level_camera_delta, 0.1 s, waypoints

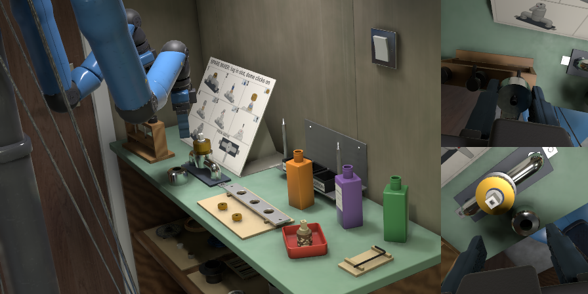R -172 645 1891, 0 100 1, 7 1 -100, 74. L -276 564 2098, 16 97 19, 47 10 -88, 38. Base. Camera 801, -4 35 94, 99 10 0

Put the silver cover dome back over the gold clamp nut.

R473516486499482500500 L500499500500500500490 B500500500
